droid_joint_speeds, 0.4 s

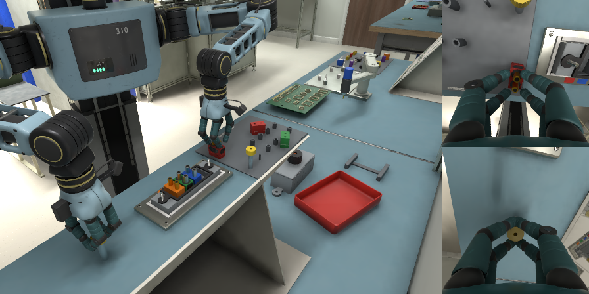R joints 88 44 -93 86 -91 85 -164, 533 -227 59, 0 0 -100, 90 43 0, 0, tips 19 -3 130, 19 4 130, -19 4 129, -19 -3 130. L joints 102 50 -110 123 -89 78 1, 384 161 61, -2 1 -100, 34 -94 -2, 15, tips 19 15 131, 19 -16 131, -19 -16 131, -19 16 131. Torso joints 681. Base. Camera 997 -270 508, -68 50 -53, 60 80 -2

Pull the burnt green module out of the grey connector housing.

[0.00, 0.00, 0.00, -0.01, 0.00, 0.00, 0.00, 1.00, 0.000, 0.000, 0.000, 0.000, 0.000, 0.000, 0.000, 0.000, 0.000, 0.000, 0.000, 0.000, 0.12, -0.19, 0.20, -0.14, 0.24, 0.16, 0.01, 0.87, 0.000, 0.000, 0.000, 0.000, 0.003, 0.001, 0.000, 0.000, 0.000, 0.000, -0.003, 0.000, 0.000, 0.000, 0.000, 0.000]
